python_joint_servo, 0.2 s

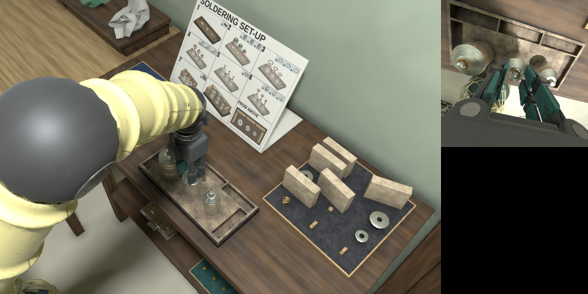R joints 156 23 8 120 -37 -44 38, 625 -281 120, 0 0 -100, -19 -98 0, 30. Torso joints 505. Camera 199 -687 977, 49 36 -79, 60 -80 0
arm.servo_j([2.723, 0.406, 0.148, 2.088, -0.637, -0.768, 0.657])
arm.gripper.move(0.030)
torso.move(0.505)

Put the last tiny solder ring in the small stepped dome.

arm.servo_j([2.742, 0.411, 0.152, 2.080, -0.629, -0.796, 0.649])
